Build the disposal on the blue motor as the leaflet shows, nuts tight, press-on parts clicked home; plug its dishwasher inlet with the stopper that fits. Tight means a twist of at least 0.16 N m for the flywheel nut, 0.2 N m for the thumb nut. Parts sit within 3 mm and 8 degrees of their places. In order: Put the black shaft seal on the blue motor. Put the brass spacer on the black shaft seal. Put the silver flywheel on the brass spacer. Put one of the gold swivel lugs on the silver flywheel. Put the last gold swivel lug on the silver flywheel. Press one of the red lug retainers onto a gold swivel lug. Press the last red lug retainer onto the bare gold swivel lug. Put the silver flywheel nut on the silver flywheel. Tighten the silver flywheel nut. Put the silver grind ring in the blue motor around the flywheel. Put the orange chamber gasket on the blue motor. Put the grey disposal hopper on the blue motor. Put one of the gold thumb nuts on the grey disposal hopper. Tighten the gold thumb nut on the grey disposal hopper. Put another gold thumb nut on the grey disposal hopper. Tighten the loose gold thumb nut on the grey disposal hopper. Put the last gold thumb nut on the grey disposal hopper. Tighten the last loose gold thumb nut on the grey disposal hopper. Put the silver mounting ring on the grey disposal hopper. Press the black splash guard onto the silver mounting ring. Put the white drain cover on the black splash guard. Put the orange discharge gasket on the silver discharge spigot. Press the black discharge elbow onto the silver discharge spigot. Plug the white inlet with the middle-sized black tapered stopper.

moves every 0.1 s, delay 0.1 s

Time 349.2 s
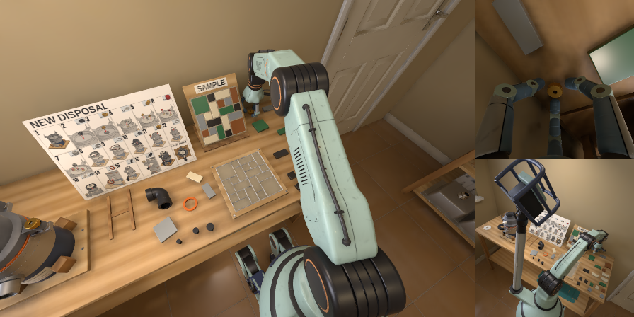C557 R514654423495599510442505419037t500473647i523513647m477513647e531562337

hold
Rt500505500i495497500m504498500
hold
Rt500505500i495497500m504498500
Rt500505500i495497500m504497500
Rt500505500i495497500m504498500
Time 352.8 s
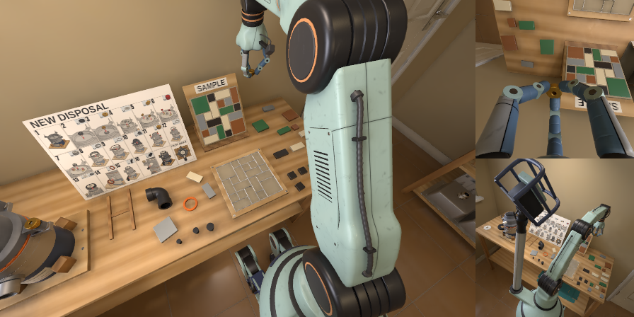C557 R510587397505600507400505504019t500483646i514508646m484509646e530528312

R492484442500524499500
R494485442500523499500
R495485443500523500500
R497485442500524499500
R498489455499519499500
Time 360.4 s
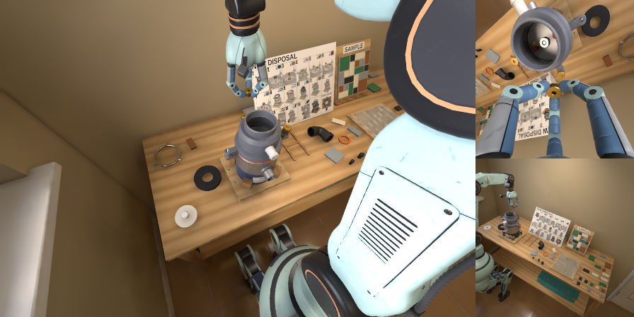C557 R506577357510599505418506557020t500482646i515508646m483509646e536508276

Rt499508496i494496497m511493494 B500509500
B500507500
B500505500
hold
hold
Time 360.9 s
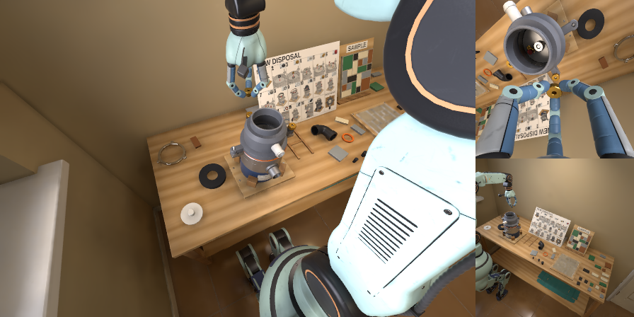C557 R506577357510599505418506557019t500482646i515508647m484509646e537508276

hold
R489510478
R477521455500501500500
R475528449
R478534456t499509496i490496496m511490493
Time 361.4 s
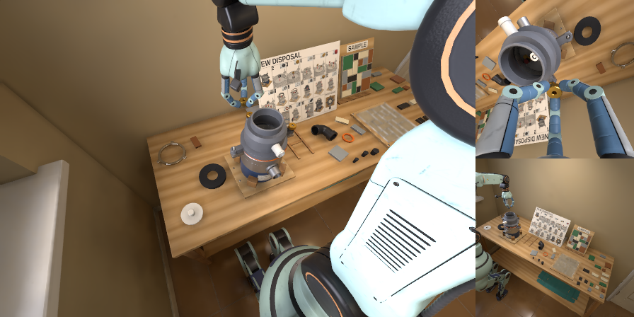C557 R502581348511599505418506557019t500482646i515508647m484510646e538506271

R484543468499501501500t499511496i489495495m512489493
R489546478t499511495i488495494m513489492
R495530489t499511495
R498510497t499511495m513490493
Rt499511495
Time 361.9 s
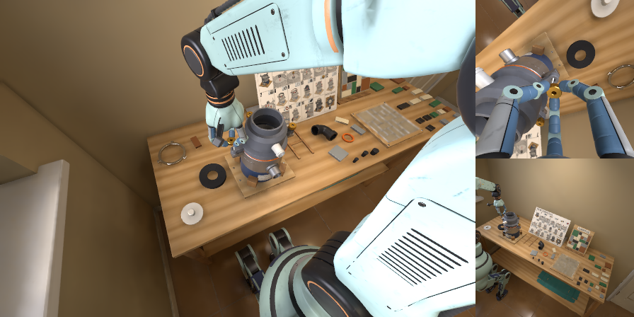C557 R494601333511599505419506558019t500482646i514508646m484509646e539505269

Rt499508496i494497497m509493495
R501500500t499508496
R505506502502500501500t499508496m510492494
R508510504504500501500
R506508504504500501500
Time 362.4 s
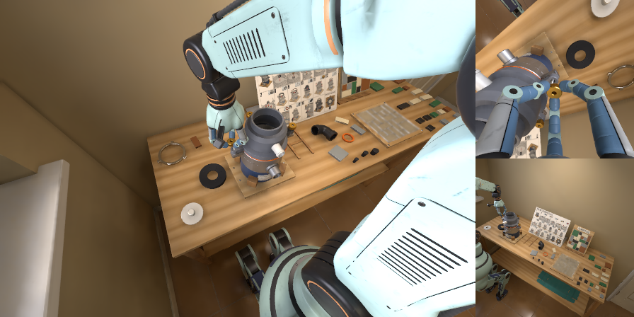C557 R495602333509599506419504558019t500483646i515508646m483509646e540505269

hold
R501500500
hold
hold
R500501500
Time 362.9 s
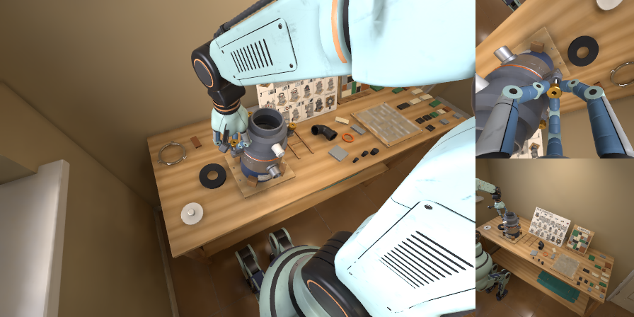C557 R496605334509599509419502558019t500482646i515508646m484509646e540505268

R500503500500500499500
R500505500
R500505500
R500505500
R500504501
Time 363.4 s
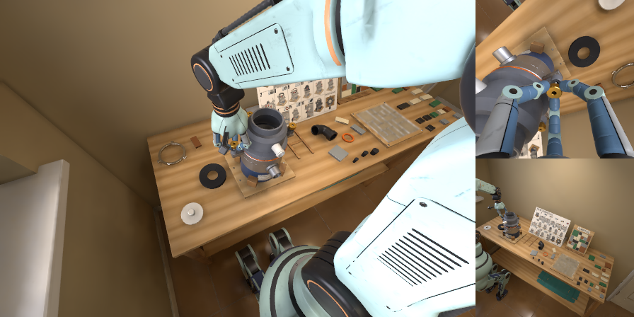C557 R496606334509599509419502558019t500482646i515508646m484509646e540505269

R500505501
R501505500
R500500500t499509496i491495496m511492494
Rt499510496i490495496m512491493
Rt499510496
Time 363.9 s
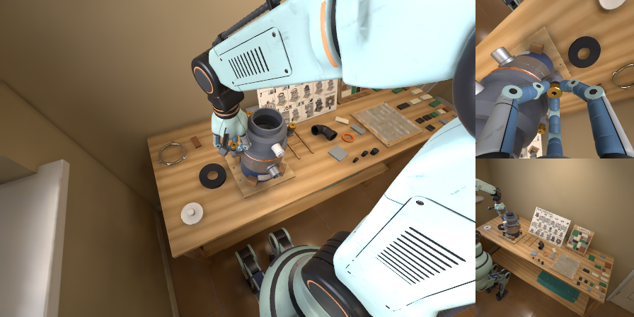C557 R496608334509599509419502558019t500482646i515508646m484509646e539505269

Rt499510496
Rt499510496
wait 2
R500500501500505500500
R500500501500513500500
R500500501500517500500
R500500501500518500500t499511495i489495494m513489492
R500500501500519500500t499511495
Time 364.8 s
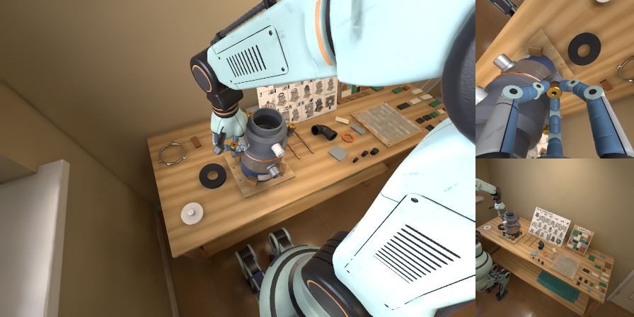C557 R496608334511599507429502570019t500483646i515508646m484509646e538506270

R500500501500518500500t499511495
R500500500500513500500t499511495i489495495
Rt499511495
hold
Rt499510495m512490493
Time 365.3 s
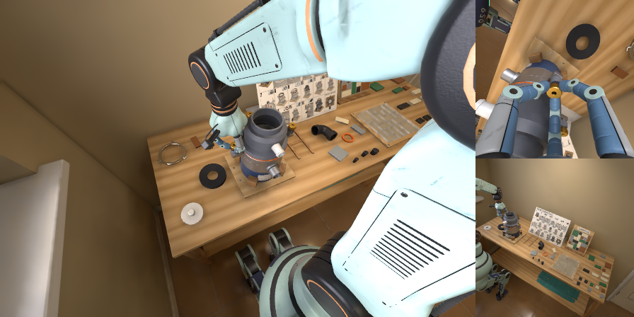C557 R496608334512599504449502586019t500483646i515508646m484509646e537506271

Rt499507497i494498498m508493496
Rt500503499i497499499m504497498
Rt500499500i501500500m499500500
Rt500497500i502501500m498501500
Rt500496500i504502500m496502500
Rt500487500i512508500m489506500
Rt500482500i517510500m484509500
Ri514509500m488507500
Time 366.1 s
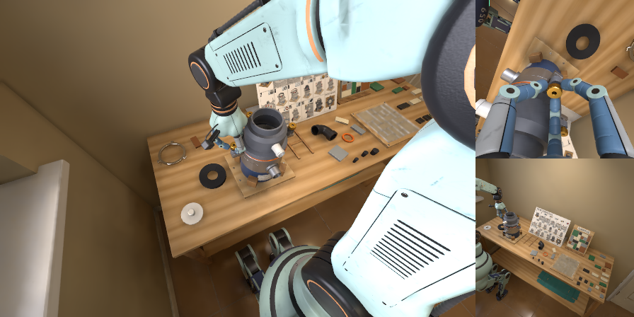C557 R496607334512599504449502586030t500477646i520510647m479512646e537506271

Rt500492500i508505500
hold
hold
R500499501
R500496501
R500488500
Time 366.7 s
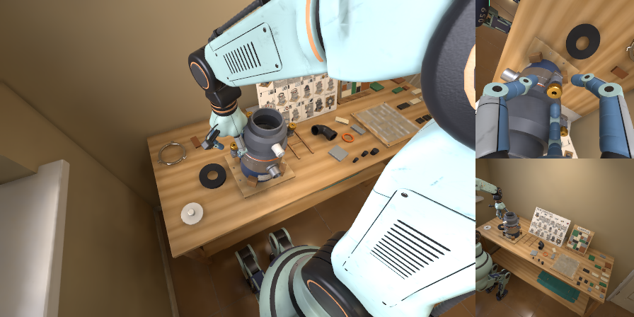C557 R496607334512599505449502586060t500462646i533519647m468519646e537506271

R500480500
R500483499
R500492500
hold
hold
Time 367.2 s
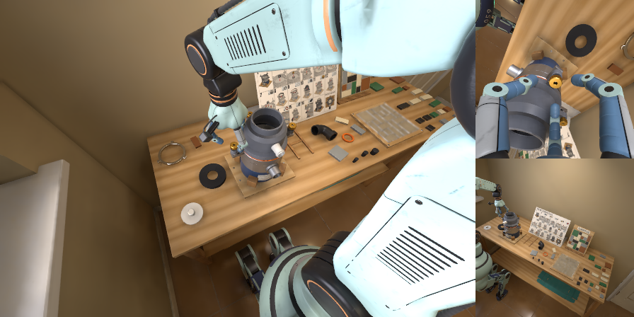C557 R496601334512599505449502586060t500462646i533519647m468519646e539506269

hold
hold
R488501493497479503500t500492500i507504500m492504500
R476502485493457506500t500480500i518510500m482510500
R472502482493448508500t500469500i527516500m473515500
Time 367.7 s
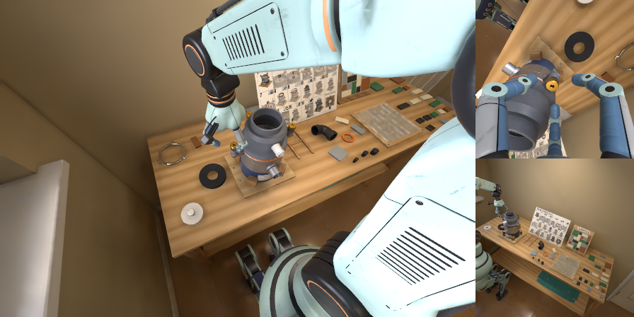C557 R493601332508600503431503573067t500458646i536520647m464521646e539506269

R472502483495448509500t500463500i532519500m468519500
R471501483497447510500t500477500i523514499
R472502483499449510500
R475508485500454509500t500495499
R480512488501463508500m499500500
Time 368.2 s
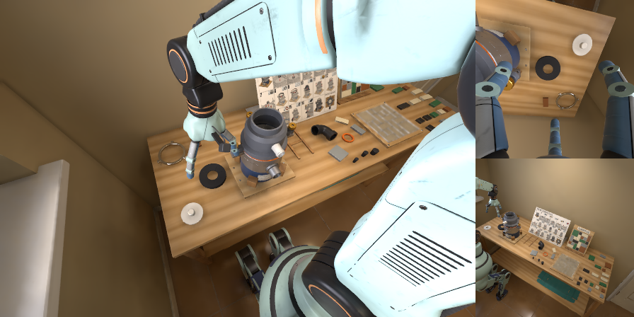C557 R477602322492600497401492485142t500421647i570541647m429541647e539506269

R489508493500479505500t500498500
R497502498500493502500
hold
hold
R510500500500500501500
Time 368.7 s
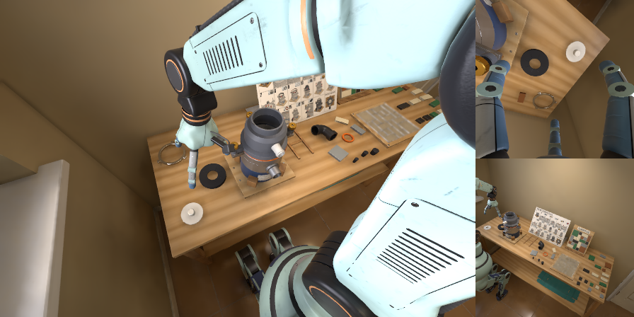C557 R473605320488599494410486459142t500418647i571541647m429541647e538506270

R517500503
R509500520
R492500533
R476501517
R475503486t500490496
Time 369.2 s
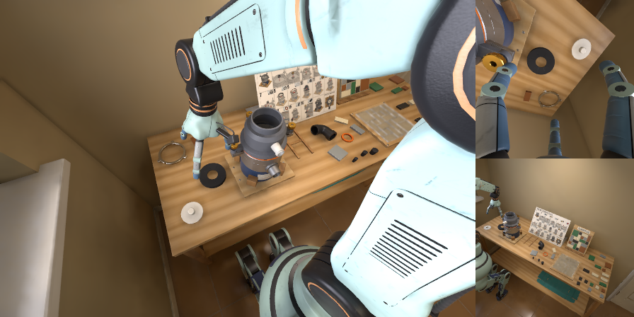C557 R474605328487599494409486461142t500423649i571541647m429541647e536506273

R502499474
R527499488t500499499
R520500517
R498501533
R477501516
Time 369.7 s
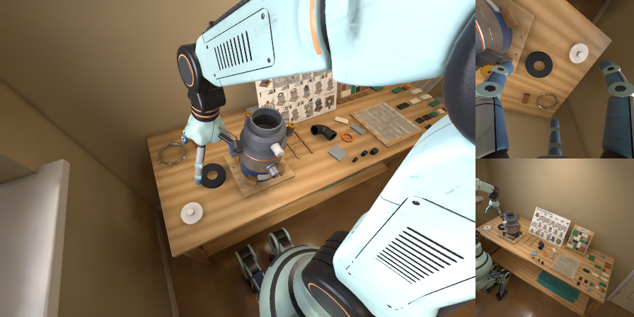C557 R476605325487599494409486461142t500427649i571541647m429541647e538506271

R475502484t500489497
R501499474t500496499
R528499488t500499500
R520500517t500501500
R497501533
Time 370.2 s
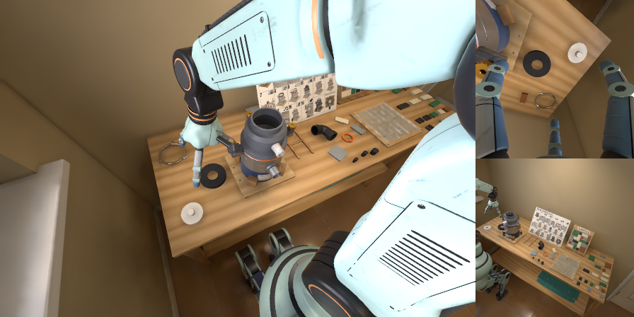C557 R476605321487599494410486459142t500417646i571541647m429541647e538506270

R476502516
R475503485t500490497
R502499475
R528498488t500499500
R521500517t500501500
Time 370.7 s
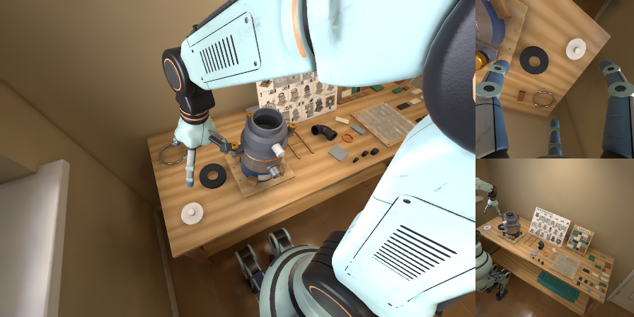C557 R473605321487599495410486459142t500417646i571541647m429541647e537506272

R497501533
R476502516
R474503485t500489497
R501499475t500496499
R528499488t500499500
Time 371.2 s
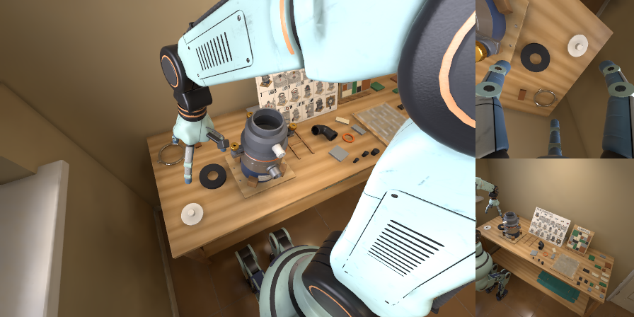C557 R470605322487599494410486460142t500418647i571541647m429541647e535507273

R521500517t500501500
R497500533
R476502515
R475502484t500489496
R502499475t500496499
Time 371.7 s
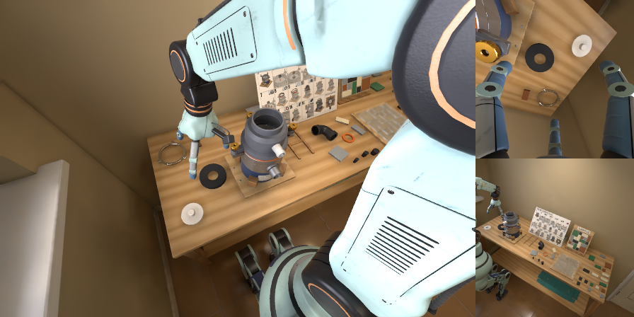C557 R471606325487599494409486460142t500419647i571541647m429541647e535507273

R527499488t500499500
R520500517
R497501533t500501500
R477502515
R475502485t500490496
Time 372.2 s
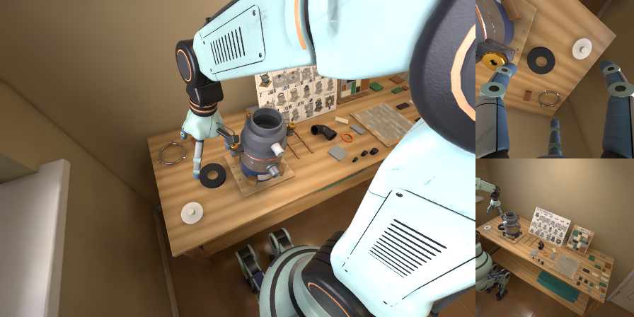C557 R474605328487599494409486461142t500423649i571541647m429541647e536507273

R501499474
R527499488t500499500
R520500517t500501501
R498501533
R477502516
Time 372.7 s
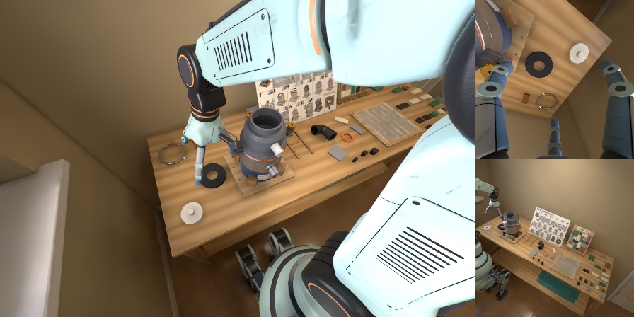C557 R476605325487599494409486461142t500427650i571541647m429541647e538506271

R475502485t500490496
R501499474t500496498
R527499488t500499500
R521500517
R498500533
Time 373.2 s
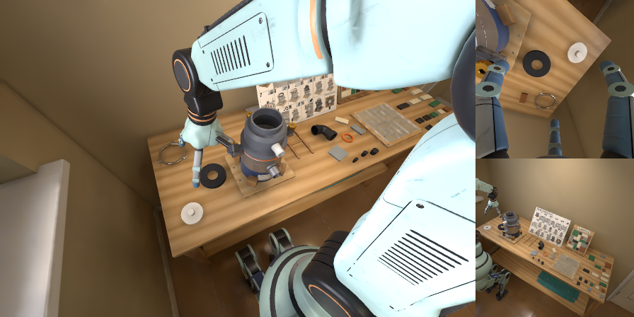C557 R476605322487599494410486459142t500418647i571541647m429541647e538506270

R477502515t500495498
R475502484t500490496
R501499475t500497498
R527499488
R521500517t500501500
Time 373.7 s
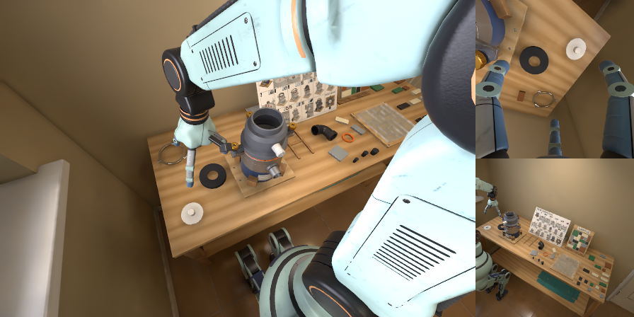C557 R473605321487599495410486459142t500417646i571541647m429541647e537506272

R497501533
R477502515t500495499
R475502484t500489497
R501499474t500496499
R527499488t500499500
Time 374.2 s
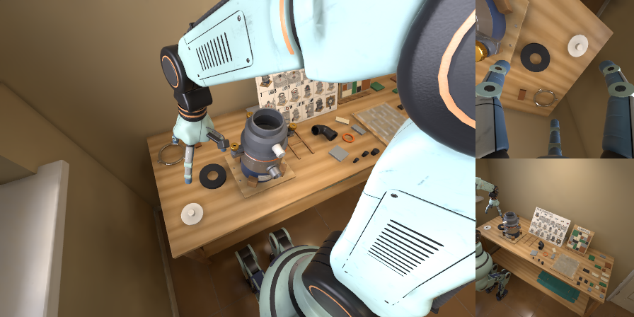C557 R470606322487599494410486459142t500417646i571541647m429541647e535507273

R521500517t500501500
R499501533
R482502514
R481502481t500489496
R488499474
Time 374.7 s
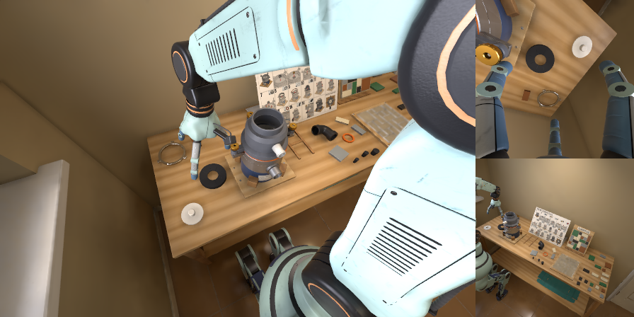C557 R473606325487599494409486460142t500419647i571541647m429541647e536507272

Rt500499500
hold
Rt500501501
hold
R500500499t500501500
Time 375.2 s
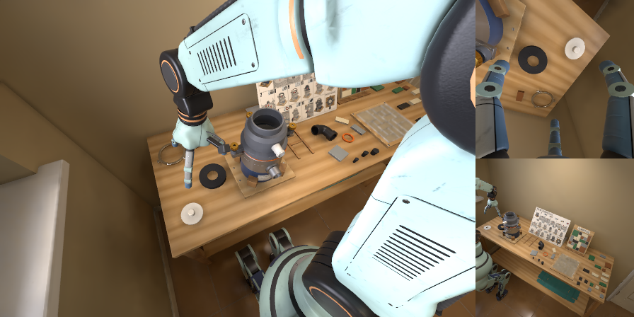C557 R470606320487599494410486459142t500417647i571541647m429541647e536506271

R500500499
hold
hold
R515500499
R526500503
R516499520
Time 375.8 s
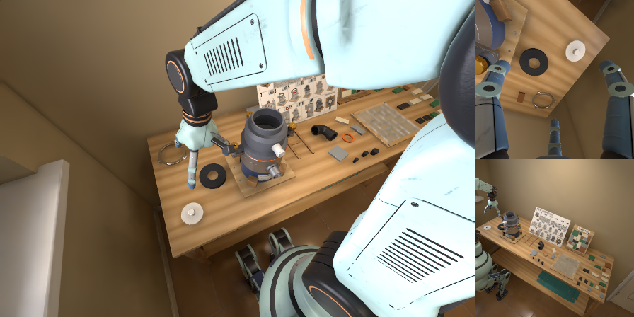C557 R474606320487599494410486459142t500418647i571541647m429541647e538506270

R495500533
R477502515
R475502484t500490497
R501499474t500496499
R527499487t500499500
